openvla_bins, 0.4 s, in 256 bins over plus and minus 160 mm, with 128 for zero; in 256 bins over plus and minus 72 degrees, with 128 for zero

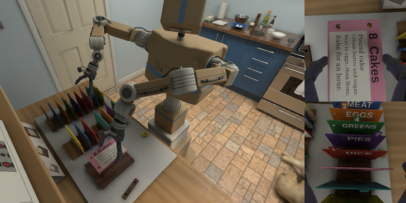R -431 -67 1006, -46 87 19, -71 -49 50, 126, tips 0 -92 135, 0 91 135. L -198 230 730, -38 87 33, -71 -50 50, 98, tips 0 58 147, 0 -57 147. Base. Camera 786, 4 -74 -67

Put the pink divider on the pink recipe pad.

127 147 145 128 127 127 255 128 128 128 128 128 128 128 134 132 128 128 128 168 128 128 128 128 128 128 128 128 128
